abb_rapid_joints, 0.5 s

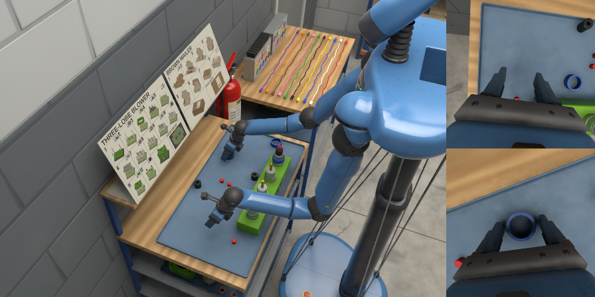R joints -12 28 47 -8 -57 -156, 646 -125 24, 34 -5 -94, -15 -99 0, 76. L joints 20 1 103 10 -81 156, 513 328 127, 42 -4 -91, -8 -100 0, 58. Torso joints 809. Base. Camera 41 1214 1557, 30 -63 -71, -91 -41 -2
T_ROB_R: MoveAbsJ [-11.7,27.9,47.5,-8.1,-56.8,-156.5], vmax, fine, tool0;
T_ROB_R: g_MoveTo 75.9;
T_ROB_L: MoveAbsJ [19.7,0.8,102.8,10.4,-80.8,156.0], vmax, fine, tool0;
T_ROB_L: g_MoveTo 58.3;
Set_torso [808.7];
Set_base [0.0,0.0,0.0];

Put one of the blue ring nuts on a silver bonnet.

T_ROB_R: MoveAbsJ [-11.7,27.7,47.8,-7.9,-56.8,-157.1], vmax, fine, tool0;
T_ROB_R: g_MoveTo 51.9;
Set_base [-0.2,0.1,0.0];
